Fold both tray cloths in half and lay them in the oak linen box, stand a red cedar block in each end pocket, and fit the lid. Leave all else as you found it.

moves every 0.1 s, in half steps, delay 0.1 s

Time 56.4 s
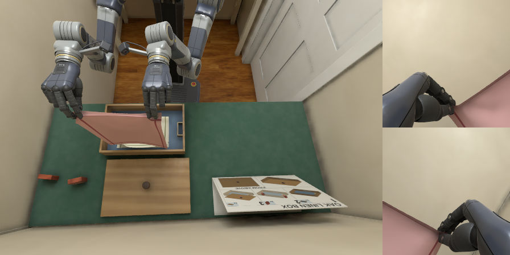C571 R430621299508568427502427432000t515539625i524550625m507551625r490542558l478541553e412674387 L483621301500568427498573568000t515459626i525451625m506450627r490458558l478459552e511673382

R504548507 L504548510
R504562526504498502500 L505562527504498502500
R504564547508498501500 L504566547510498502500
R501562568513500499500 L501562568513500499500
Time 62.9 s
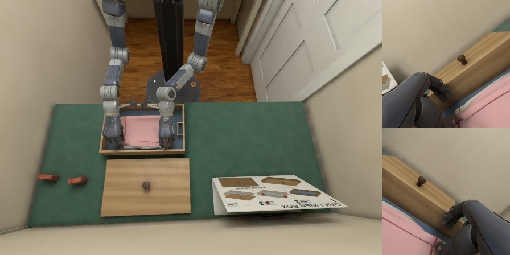C571 R430718304505592461503461408030t515524625i524569626m507569625r490540566l479539560e417706421 L483718305501592461497539592030t515476624i524431626m506431625r490460566l479461559e522704413

R498430510514500501500 L506430510514500501500
R490436516518500503500 L516436518520500501500
R480452526525500502500 L528452529527500500500
R469464532530500503500 L537466537530500501500
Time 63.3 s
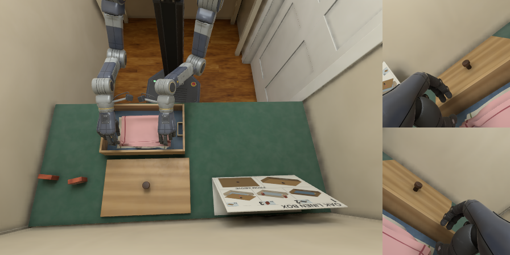C571 R429704306504596471503471404030t515524625i524569626m507569625r490540566l479539560e415701412 L484703307501596471496529596030t515476624i524431626m506431625r490460566l479461559e519700406

R466474535531500505500 L541474541530500501500
R471480533528500505500 L540480537527500500500
R478486527521500503500 L531486529523500502500
R485490519515500502500 L521490521516500500500
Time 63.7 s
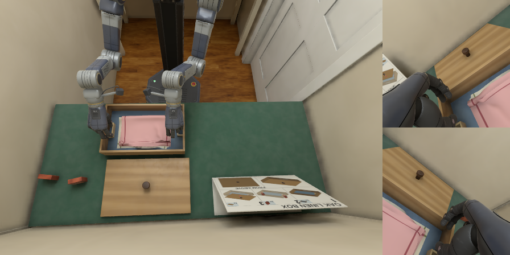C571 R422698313501600493504493400030t515524625i524569626m507569625r490540566l479539560e412695404 L492698316500600493496507600030t515476624i524431626m506431625r490460566l479461559e519697401

hold
L503498503503500500500
hold
hold
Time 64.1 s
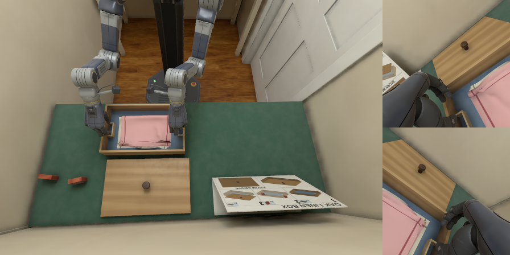C571 R420697316500600500504500400030t515524625i524569626m507569625r490540566l479539560e411693402 L495697319500600500496500600030t515476624i524431626m506431625r490460566l479461559e519696399

hold
hold
hold
R500498503 L501500502
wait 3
Rt500498500i499503501m500498499
Rt500489501i498513502m499488492
Rt500476501i495526501m498476473
